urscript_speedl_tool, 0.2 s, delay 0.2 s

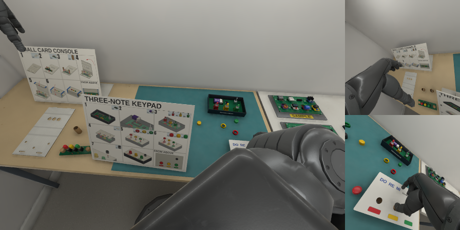R 357 584 264, 1 100 2, 16 -2 99, 29, tips 15 16 124, 15 77 125, 6 44 74, -10 40 66, -22 39 59. L -399 175 388, -1 100 0, 57 0 -82, 96, tips 15 12 123, 21 -106 124, 4 -106 125, -13 -107 122, -28 -104 102. Base. Head -35 52. Camera 643, 0 79 61, 100 0 0

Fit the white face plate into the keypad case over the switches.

speedl(in_tool([0.002, 0.000, 0.010, 0.00, 0.01, -0.05]), a=5) # right
rq_move(177) # right
set_thumb([0.000, 0.000, 0.000]) # right
set_index([0.000, 0.000, 0.000]) # right
set_middle([0.000, 0.000, 0.000]) # right
set_ring([0.000, 0.000, 0.000]) # right
set_little([0.000, 0.000, 0.000]) # right
speedl(in_tool([0.002, 0.001, 0.000, 0.00, 0.00, 0.00]), a=5) # left
rq_move(0) # left
set_thumb([0.000, 0.000, 0.000]) # left
set_index([0.000, 0.000, 0.000]) # left
set_middle([0.000, 0.000, 0.000]) # left
set_ring([0.000, 0.000, 0.000]) # left
set_little([0.000, 0.000, 0.000]) # left
set_base([0.000, 0.000, 0.00])
set_head([0.00, 0.00])
